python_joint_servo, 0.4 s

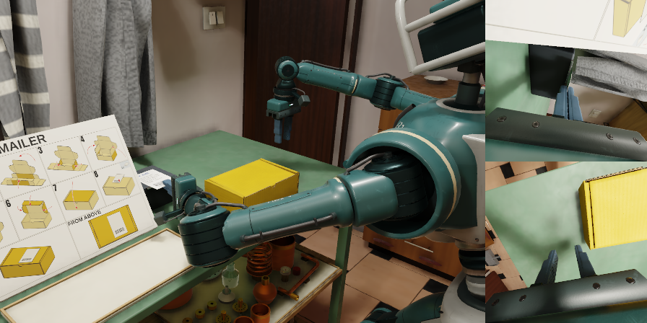R joints 90 27 -76 71 86 -103 44, 561 -163 901, 0 0 -100, 1 100 0, 33. L joints 69 50 -97 93 -41 -37 33, 654 208 837, 97 -26 -5, 5 -1 100, 0. Torso joints 266. Base. Camera -204 896 1359, 61 -70 -38, -75 -66 2
right.servo_j([1.565, 0.466, -1.332, 1.237, 1.492, -1.793, 0.768])
right.gripper.move(0.033)
left.servo_j([1.209, 0.866, -1.689, 1.627, -0.721, -0.639, 0.581])
left.gripper.move(0.000)
torso.move(0.266)
base.move(0.000, 0.000, 0.000)

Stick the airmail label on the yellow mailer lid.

right.servo_j([1.566, 0.468, -1.332, 1.240, 1.493, -1.793, 0.769])
left.servo_j([1.207, 0.876, -1.684, 1.648, -0.729, -0.652, 0.575])
